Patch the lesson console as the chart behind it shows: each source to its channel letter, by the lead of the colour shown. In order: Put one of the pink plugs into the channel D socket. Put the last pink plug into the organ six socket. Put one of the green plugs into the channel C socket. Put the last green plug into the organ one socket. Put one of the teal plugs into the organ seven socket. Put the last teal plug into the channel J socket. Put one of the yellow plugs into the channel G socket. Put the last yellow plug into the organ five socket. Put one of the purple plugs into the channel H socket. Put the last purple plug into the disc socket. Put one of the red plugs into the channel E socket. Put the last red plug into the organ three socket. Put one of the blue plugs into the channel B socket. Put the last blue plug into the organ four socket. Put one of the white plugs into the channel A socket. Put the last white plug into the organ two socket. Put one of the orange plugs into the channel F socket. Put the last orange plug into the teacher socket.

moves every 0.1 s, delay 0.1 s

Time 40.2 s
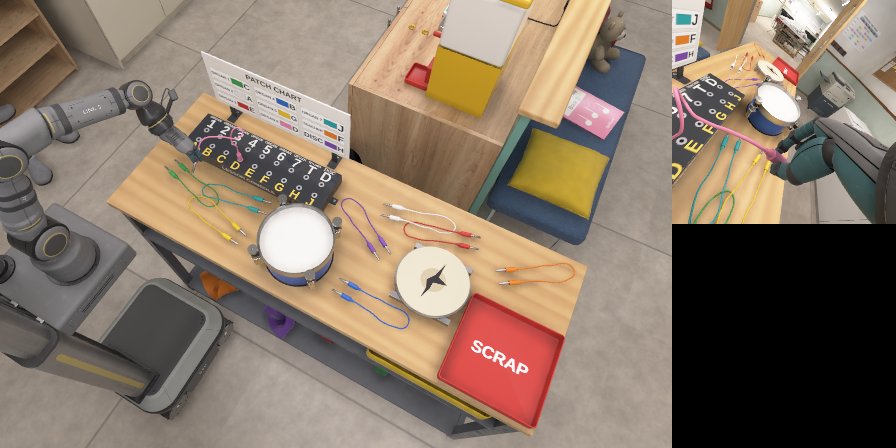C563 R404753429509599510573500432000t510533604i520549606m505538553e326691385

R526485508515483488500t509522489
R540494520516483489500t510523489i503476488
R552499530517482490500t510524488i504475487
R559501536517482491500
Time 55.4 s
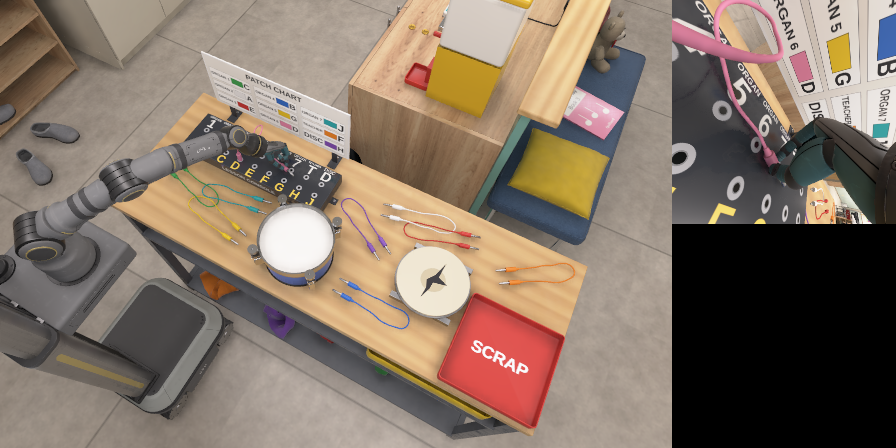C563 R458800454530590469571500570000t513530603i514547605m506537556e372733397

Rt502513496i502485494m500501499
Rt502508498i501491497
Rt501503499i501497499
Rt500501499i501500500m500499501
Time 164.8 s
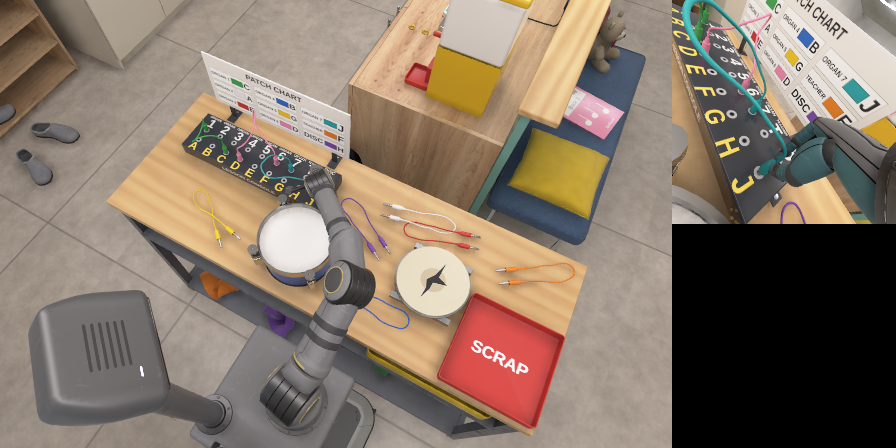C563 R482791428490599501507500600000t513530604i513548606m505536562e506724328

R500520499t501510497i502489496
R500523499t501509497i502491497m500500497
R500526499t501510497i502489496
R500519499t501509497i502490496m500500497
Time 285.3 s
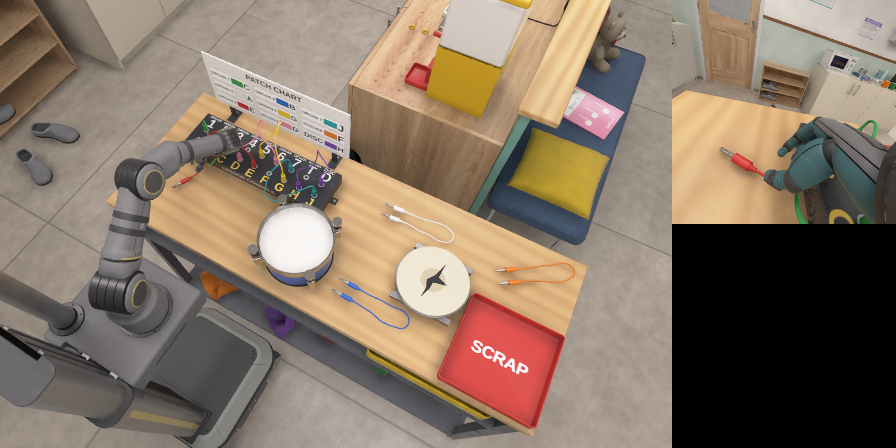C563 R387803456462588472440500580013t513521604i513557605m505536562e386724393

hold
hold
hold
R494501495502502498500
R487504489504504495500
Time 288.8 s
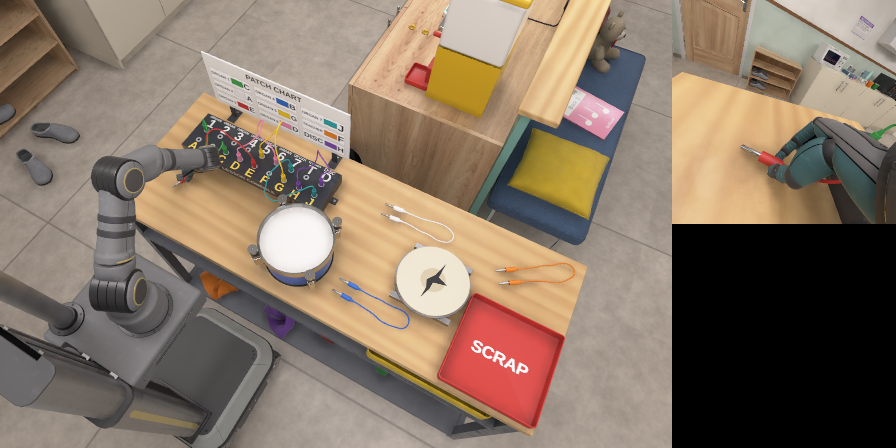C563 R379808449472594482448500585002t513528604i513548605m506537554e379714387

R502451501506508489500
R503447502507511486500
R502445502508513484500
R503444502508514482500
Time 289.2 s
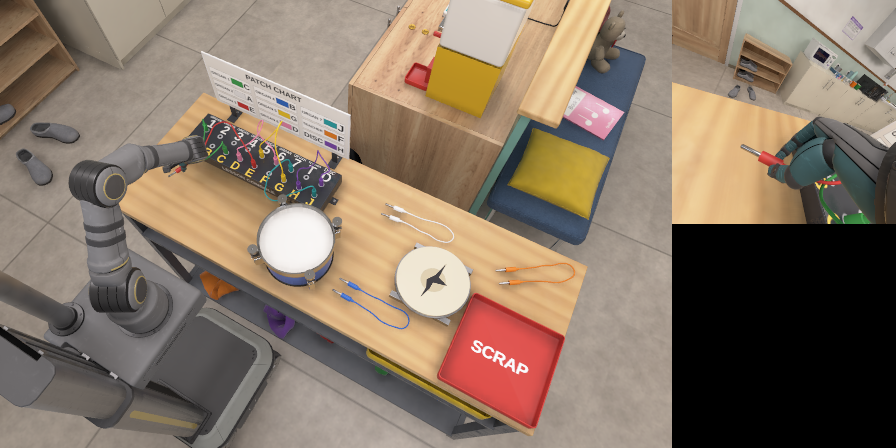C563 R380793450483598491456500590002t513528604i513548605m506538552e375703377

R503444502507514481500
R503444503507514480500
R503444504506514480500
R503446505506514480500
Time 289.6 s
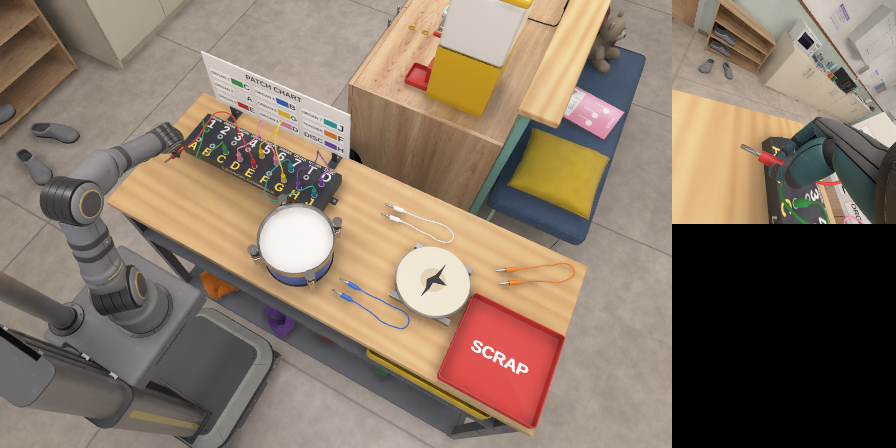C563 R381775451503600500471501596002t513528604i513548605m506538552e371694361

R507451508505514480500
R513458512504514479500e487498490
R521468519504515479500
R528479525503515478500
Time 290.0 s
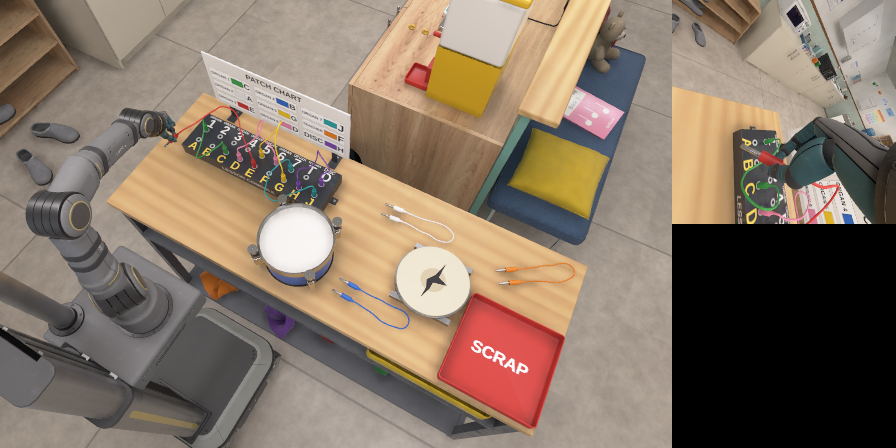C563 R384760454525597503486501599002t513528604i513548605m506538552e368691353

R534489530502515478500
R538496534500514478500
R541500536499514479500
R541503536499514479500
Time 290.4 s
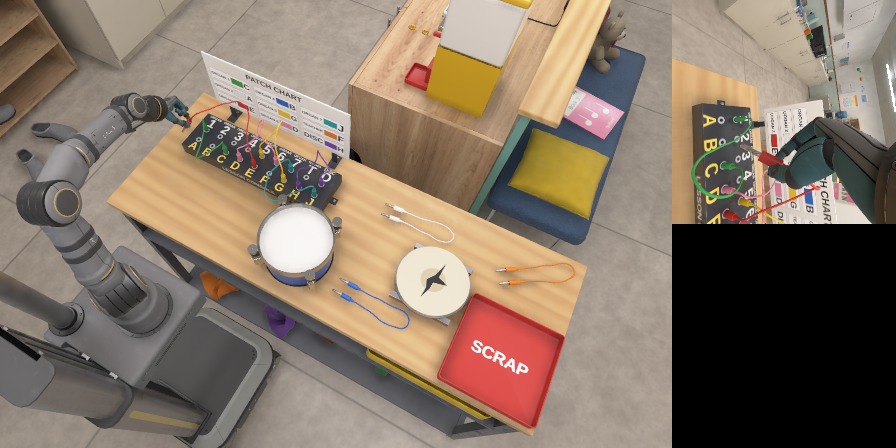C563 R396756463548588498503500600002t513528604i513548605m506538552e359696361

R538510533498514479500
R534518529497514479500
R527530523496514479500
R521540518495514479500
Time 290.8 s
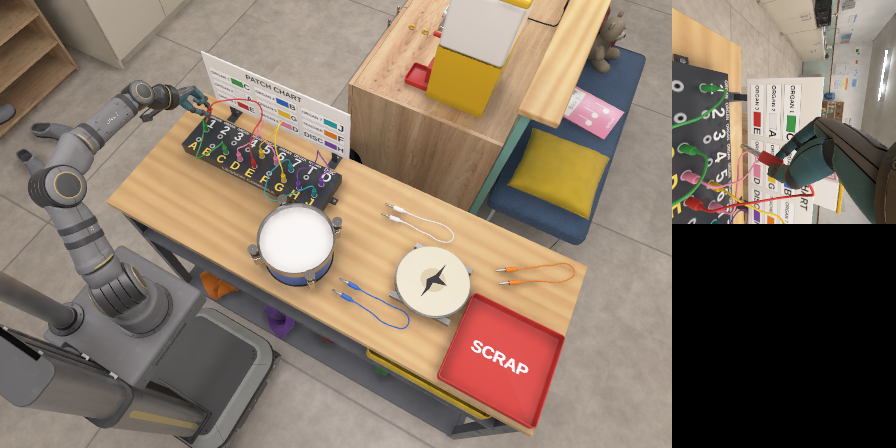C563 R408758473566574487518501598002t513528604i513548605m506538552e351708377

R515548513495514479500
R512552511495513480500
R509553508495511483500
R507550506495509487500
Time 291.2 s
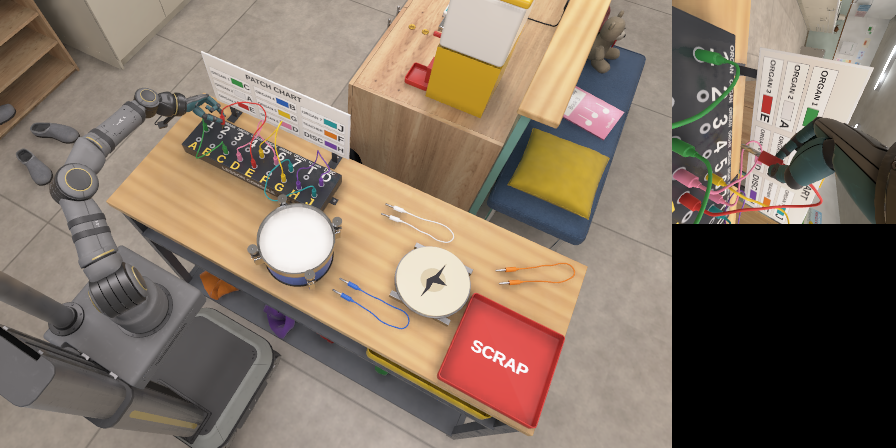C563 R413773478578557472534500594002t513528604i513548605m506538552e347728390

R505543503496506491500
R503534501498504495500
R502521500
hold
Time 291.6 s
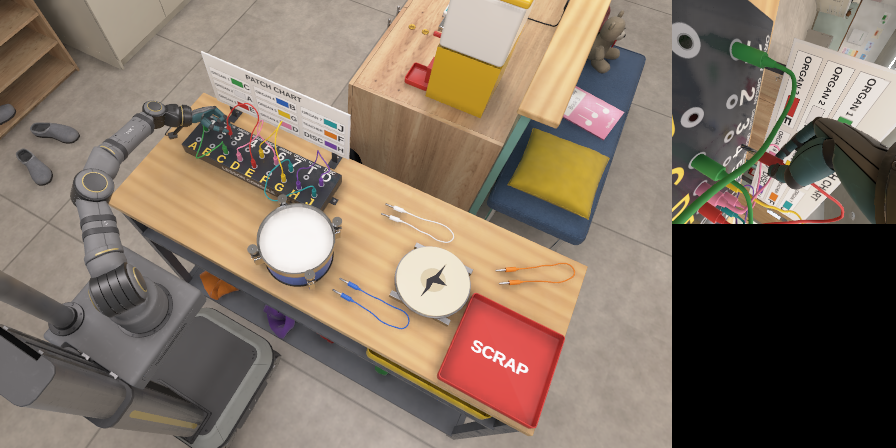C563 R414786479581547464540500591002t513528604i513548605m506538552e348743396

hold
hold
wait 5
R502502501
R502505502
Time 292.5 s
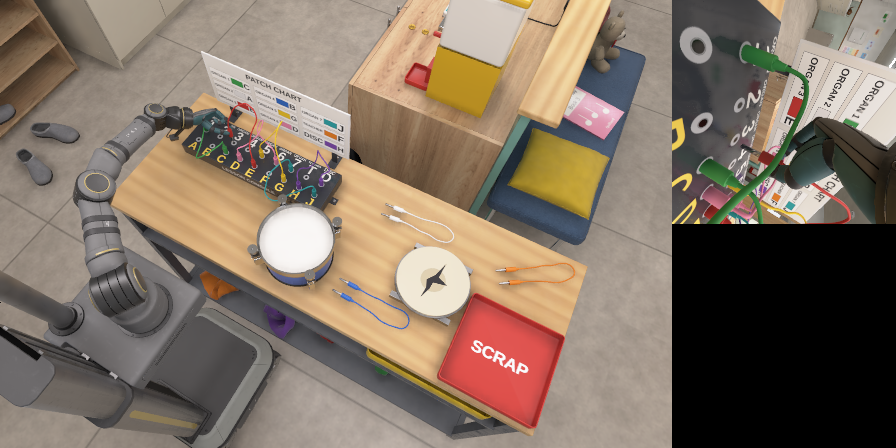C563 R414788479581547464541500591002t513528604i513548605m506538552e349745397

R502508502
R502509501
R501508500
R501506499
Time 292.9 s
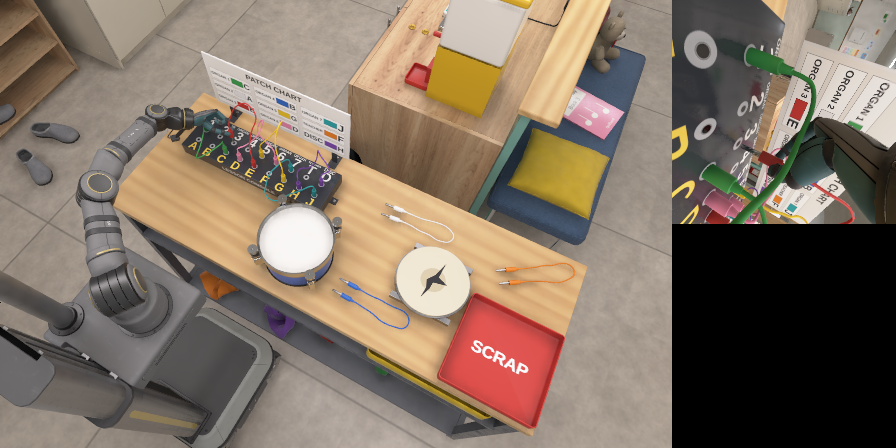C563 R414790479581547464541500591002t513528604i513548605m506538552e350747397

R501504499
hold
hold
hold
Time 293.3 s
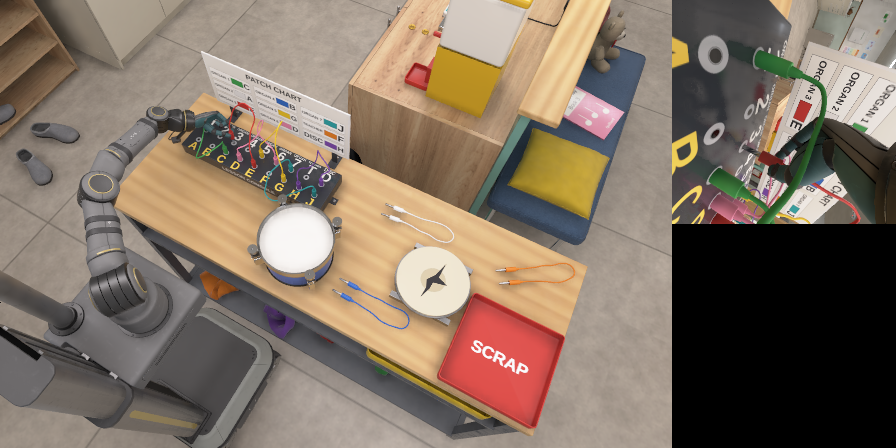C563 R414791479581547464541500591002t513528604i513548605m506538552e350748398

hold
R501501499500500501500
R501503498501500502500
R501507498
R501509499
R501509499
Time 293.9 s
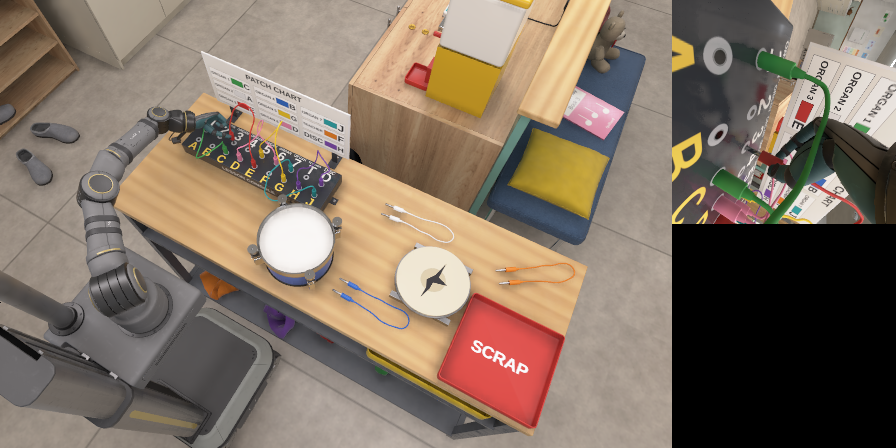C563 R414792479580548465541500591002t513528604i513548605m506538552e350747398

R502508499i505475487
hold
R501504500t503525489
Rt502519493i503482492m500500502
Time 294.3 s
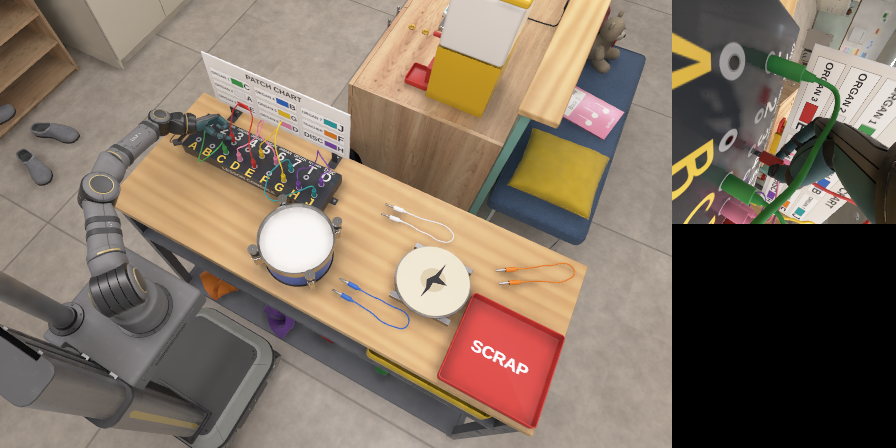C563 R415795479580549465541500591002t513528604i513548605m506538552e350749398

R501502499t501506498i501495498m500499506
Rt501496500i499505500m500500507
Rt500495501i496506500m500501506
Rt500495501i497506500m500500505
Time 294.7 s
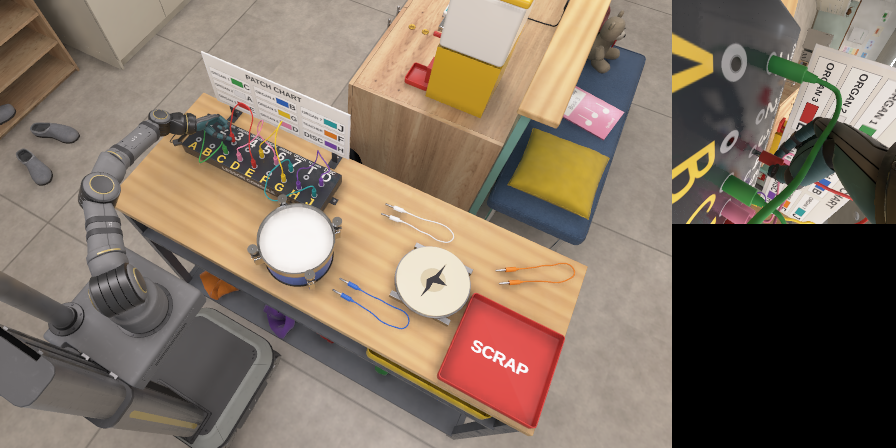C563 R415795479580549465541500591003t512528604i515551605m506537557e350749398

Ri498503500m500500502
Rt500499500i500501500
R501498500500500501500i500499500m500499501
R502494499503500507500
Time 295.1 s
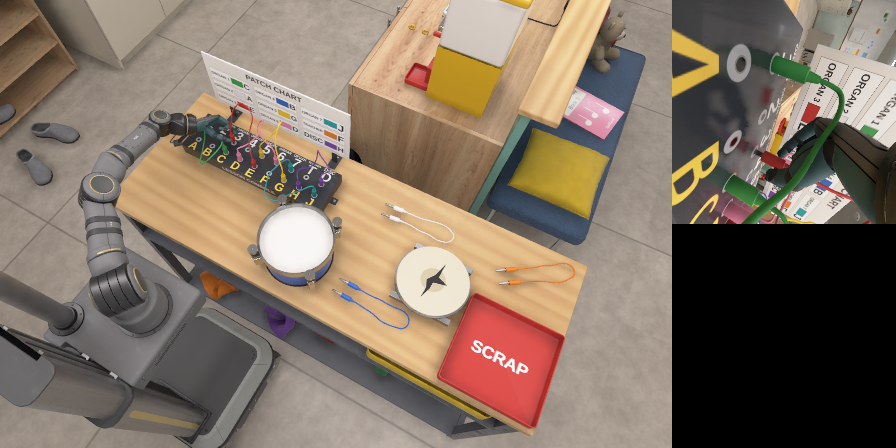C563 R415796479580549465541500591011t513523605i513556605m506537561e350749398

R502489499506500515500
R503485498509500520500
R503483498510500523500
R504487498511500523500e509464493
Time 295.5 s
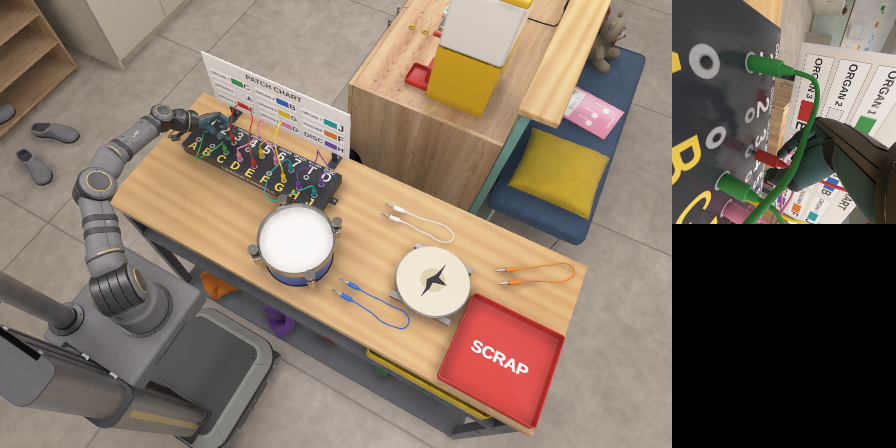C563 R415793479571562468541500591009t513524605i513555605m506536562e350742397

R504491498510500523500
R504495498510500522500
R504497498510500522500
R504497498510500522500
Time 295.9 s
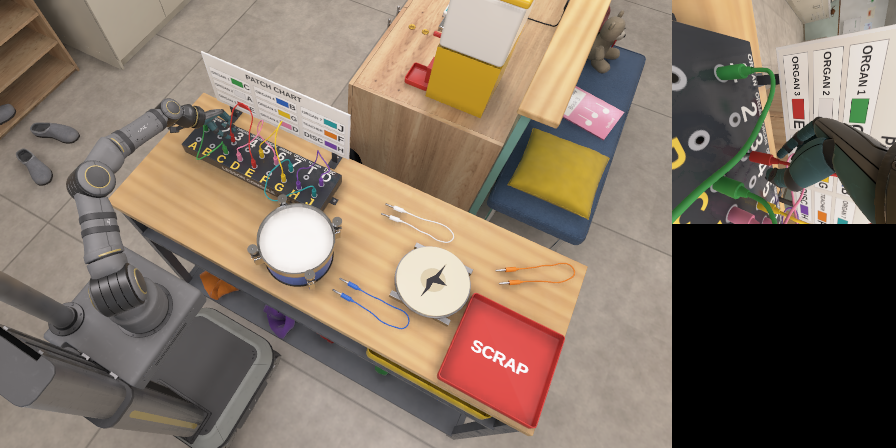C563 R415791479553581476540500591009t513524605i513555605m506536562e354731395

R504498498510500522500
R504498498510500522500
R504498498510500522500t500503500i500497500
R504498498510500522500t500505500i501495500
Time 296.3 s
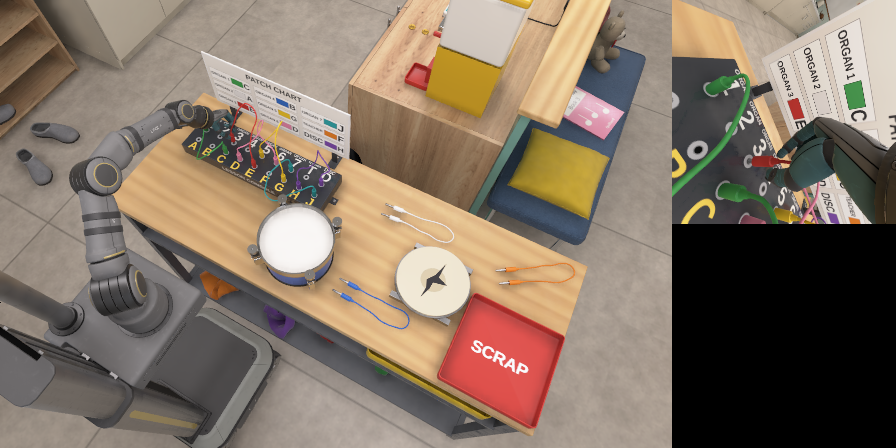C563 R415791479531594486540500591009t513524605i513555605m506536562e362722392

R504498498510500521500t500505500i501495500
R503498499507500516500t500505500i501495500
Rt501507498i501493498m500500499
Rt500502500i500498500m499500500
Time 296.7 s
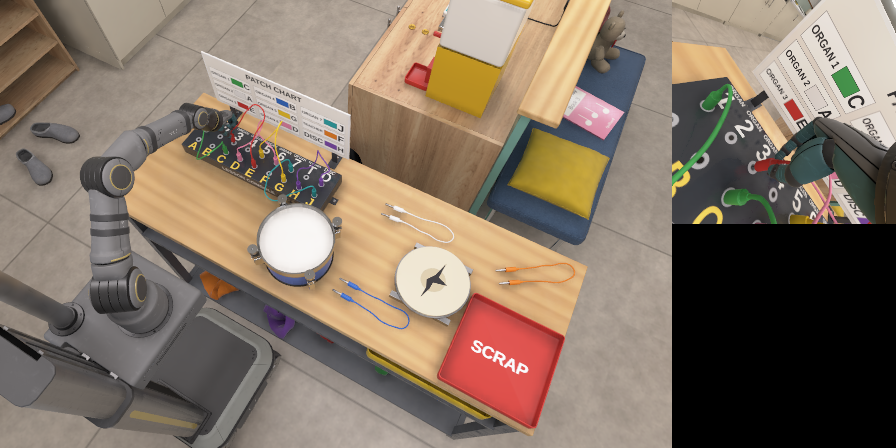C563 R416791478511599495541500591001t513529605i514549606m506536562e372716389

R501500499t501507498i501493498
R501504499t501513495i502487495m500500498
R501510499t502517493i503483492m500500497
R501516499t501513495i502487494
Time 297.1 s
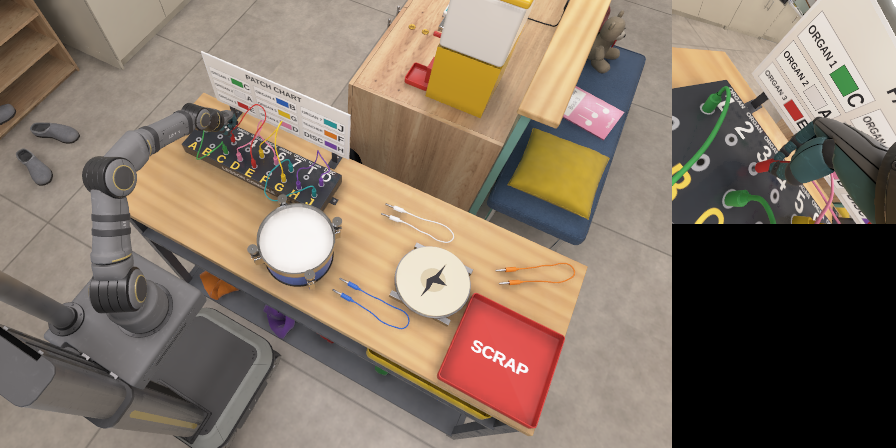C563 R416791479509600496540500591000t513532604i514546605m505536561e373715389

R501521499t501511496i502489496m500500497
R501525499t501512496i502488496m500500497
R501527498t502515494i503486494
R502522499m500500497
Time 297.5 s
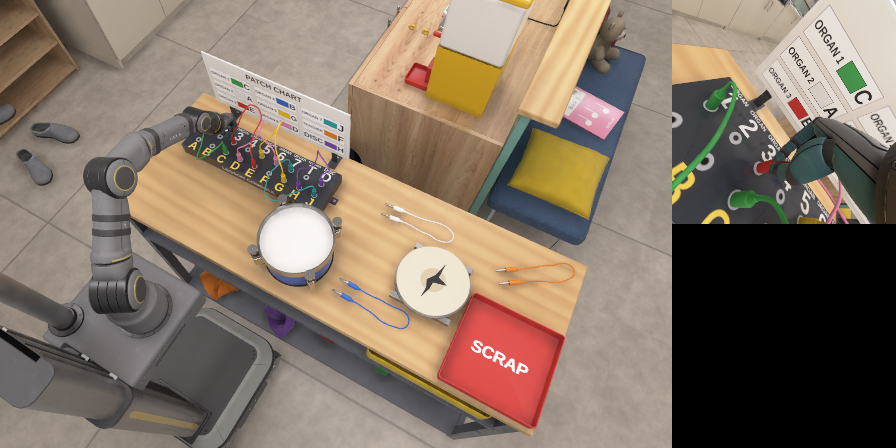C563 R415794479509600497540499591000t513531604i514545605m505537557e374716390

Rt501514495i500489495
Rt500512496i496491496m500500498
Rt502514495i497489495m500501498
Ri501487494
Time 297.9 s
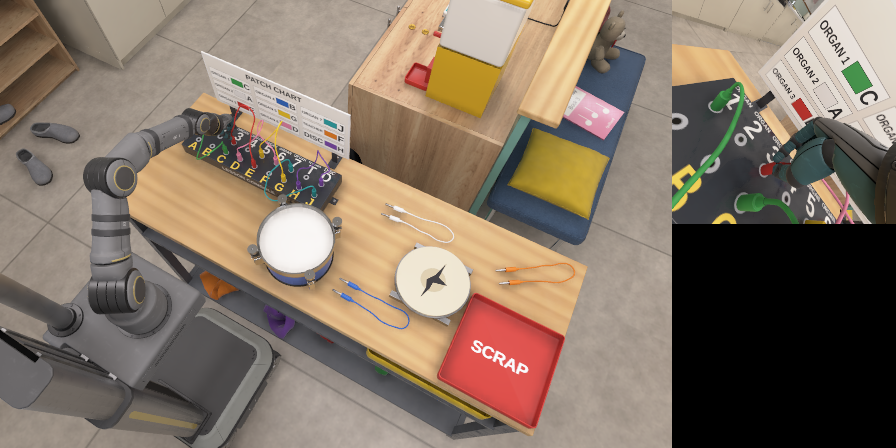C563 R414795479509600498540499592000t508532603i514545604m505537554e374717390

R507515496498501500500
hold
R508515496
hold
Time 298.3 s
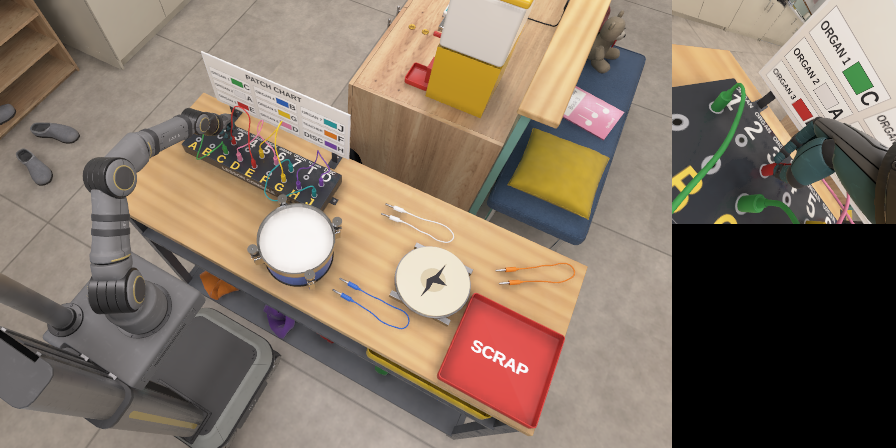C563 R414795479509600498540499592000t507532603i514545604m505538553e373717390

hold
R508507496
R508500497t507513496i502488495
R508498497t506508498i501493497m500500501
R507498497t505498501i499504500m500499504
R506496497t503491501i498511501m500498507
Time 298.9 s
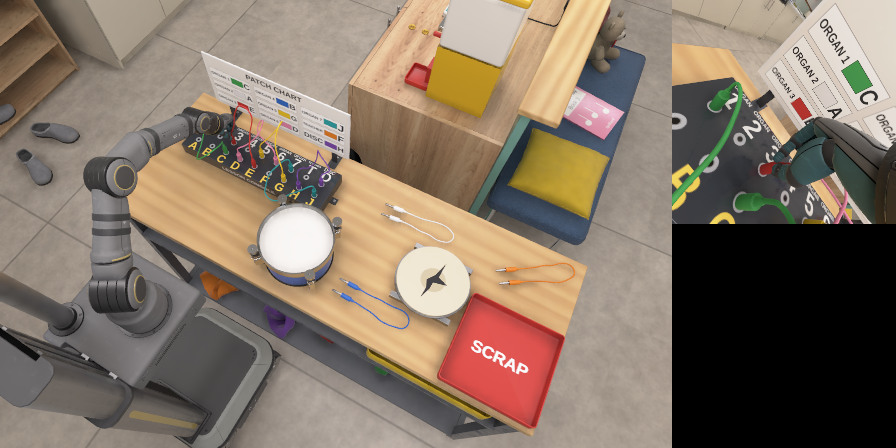C563 R414795479509600496540500591000t510532603i515545605m505538553e374717390

R504492498t501490501i498512501
R501484499t500491500i498510500m500500503
R500475500t500496500i499504500m500500504
R500469499m500501504
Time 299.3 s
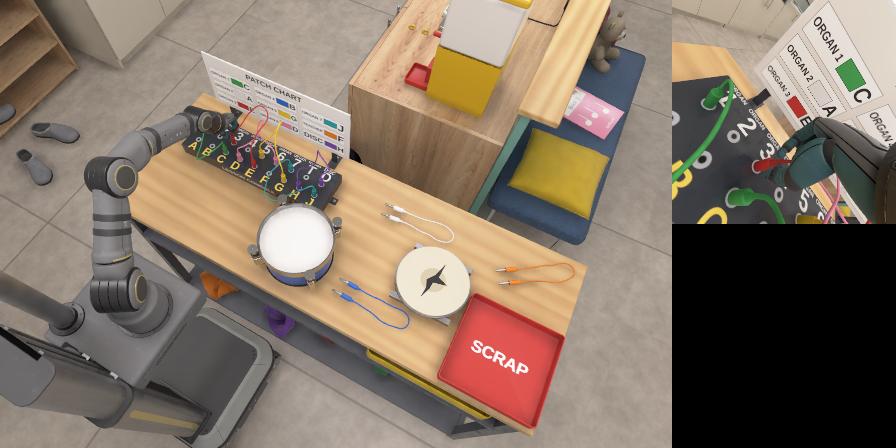C563 R416793478509600496541500591011t513523604i513557605m505536560e374716389

R500467499i500499500
R500475499m500501500
hold
hold
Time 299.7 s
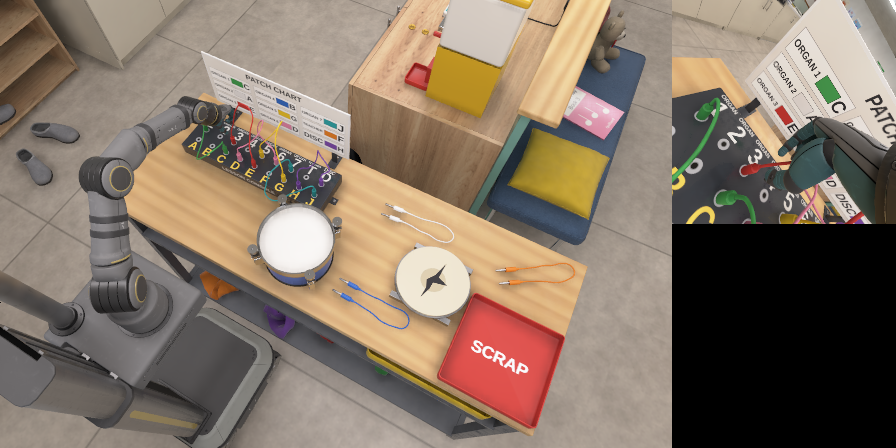C563 R415783478509599496541500591013t513521604i513558605m505537563e373713386

hold
hold
R496497490
R491494479
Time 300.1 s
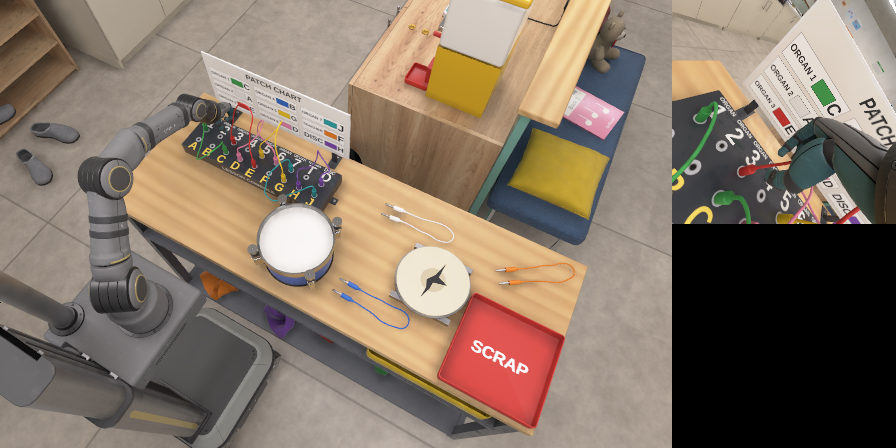C563 R415782478509599496541500591013t513521604i513557605m505537562e373712386

R485489465
R483485457501500501500
R484478455502500504500
R490469457503501508500
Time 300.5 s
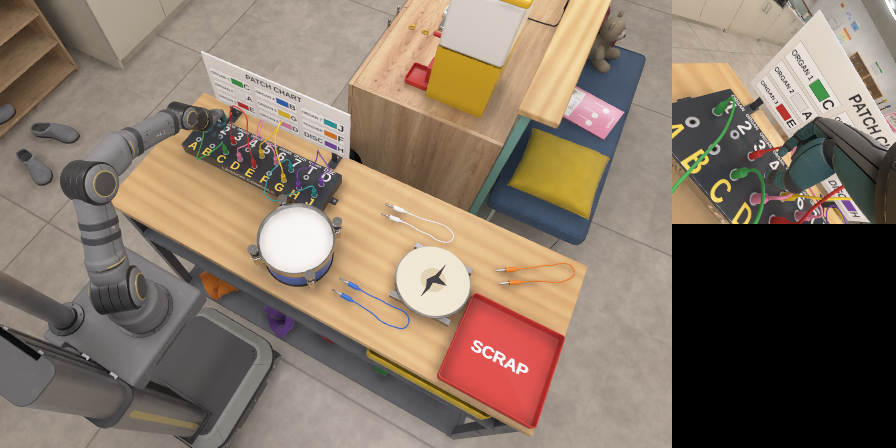C563 R411778468509600497541499591013t513521604i513557605m505537562e370705379

R501460463504502512500
R512454466506502515500
R525458466507502517500
R535466463507502517500
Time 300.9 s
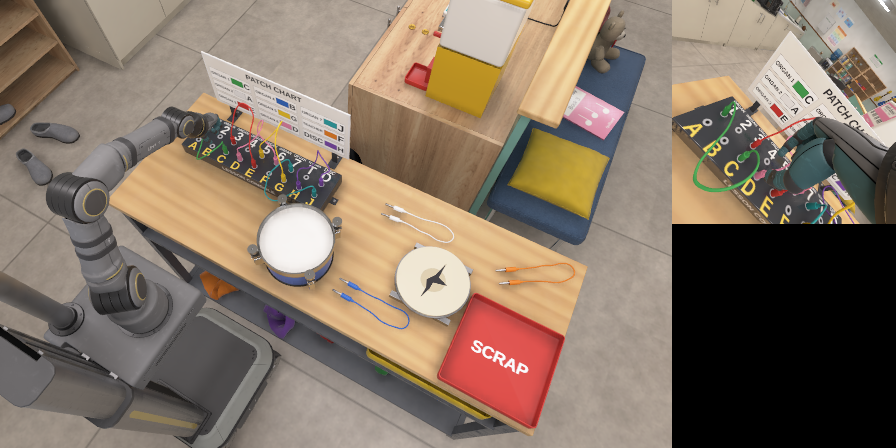C563 R411766456496600502543500590013t513521604i513557605m505537562e372695364

R544479457507502515500
R550490453506502513500
R551502452506502511500
R548511455505501510500
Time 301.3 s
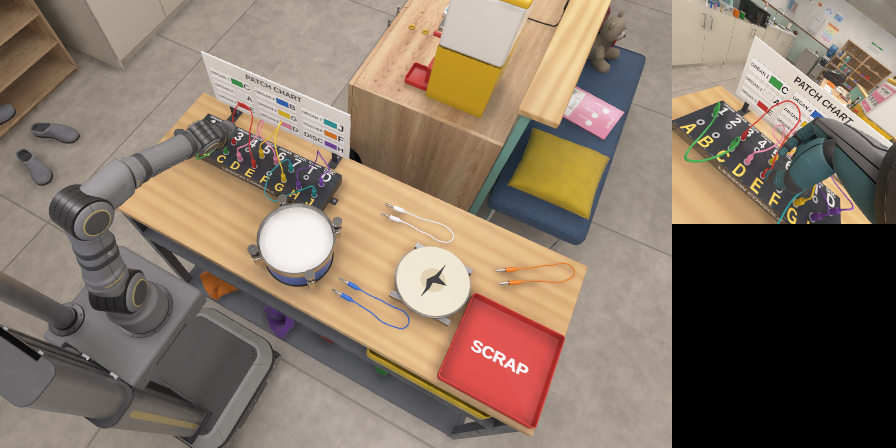C563 R424759442480597510545500589013t513521604i513557605m505537562e378692354

R539518463504501508500
R530522471503501506500
R519517482502501504500
hold
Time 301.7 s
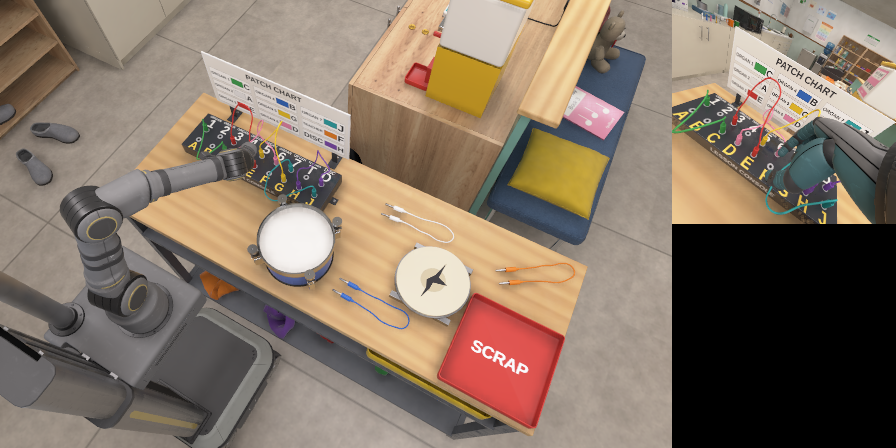C563 R436764430471595515546500589013t513521604i513557605m505537562e383692353

hold
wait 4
R500501501
hold
hold
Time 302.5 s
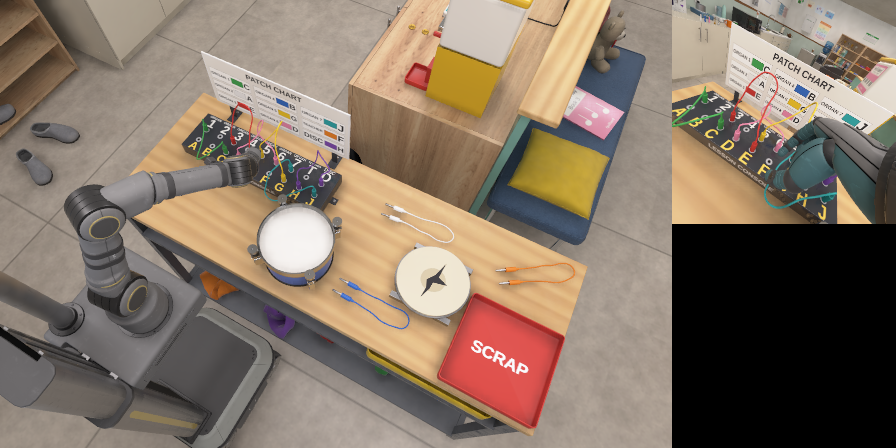C563 R437766429470594515546500589013t513521604i513557605m505537562e384693354

hold
hold
B499497500
B498489500
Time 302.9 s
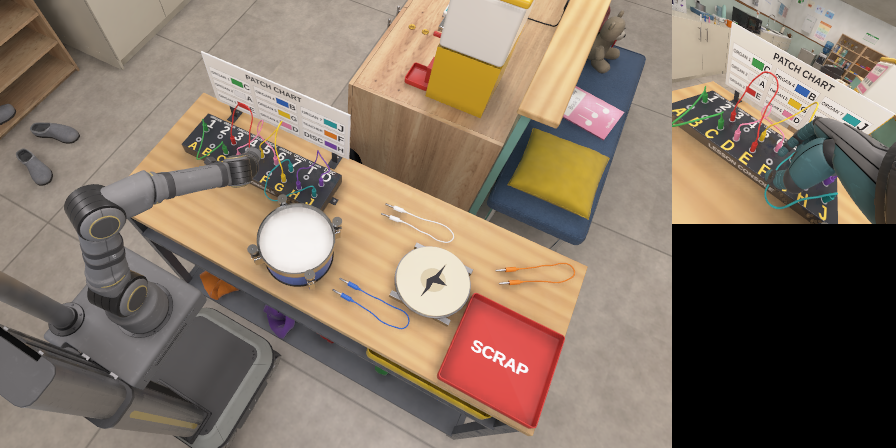C563 R437766429470594515546500589013t513521604i513557605m505537562e384693354

B496478500
B493466500
B490455500
B489446500
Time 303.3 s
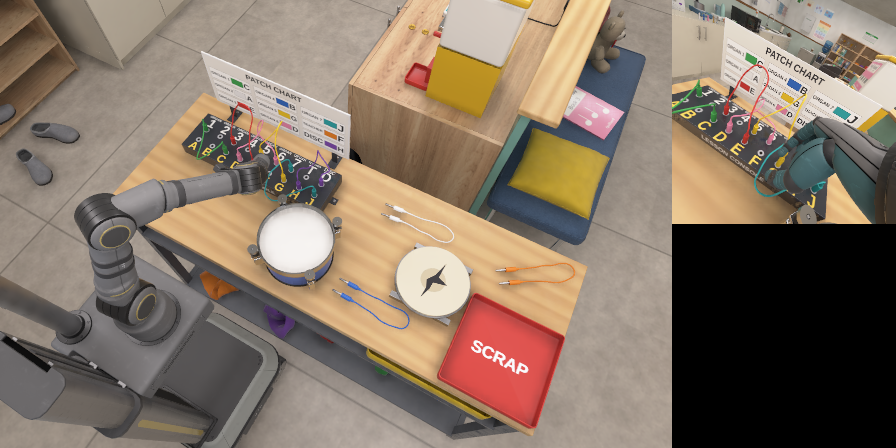C563 R445766422470594515546500589013t513521604i513557605m505537562e391693348

B488440500
B487436500
B486435500
B486436499
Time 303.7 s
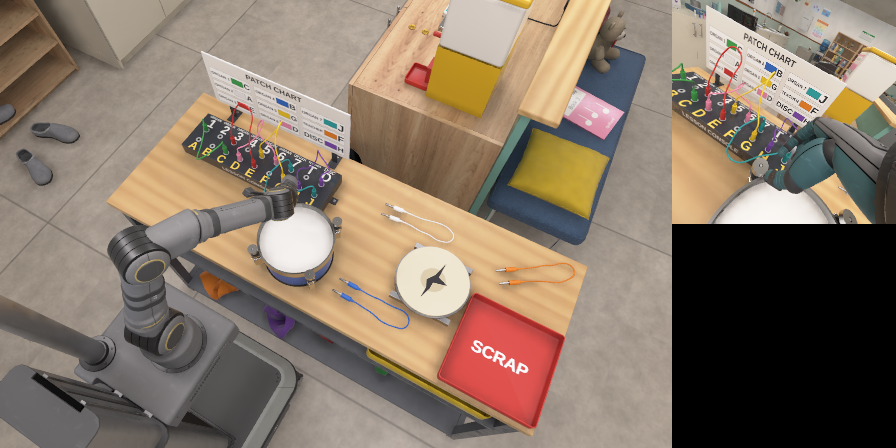C563 R465766405470594515546500589013t513521604i513557605m505537562e409693332

B487439499
B489443500
B490451500
B492460500
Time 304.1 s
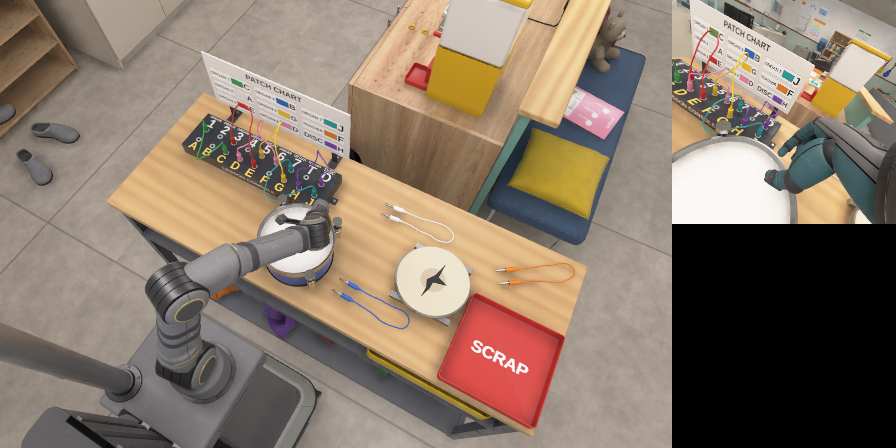C563 R485766388470594515546500589013t513521604i513557605m505537562e429693314

B494471500
B497483500
hold
hold
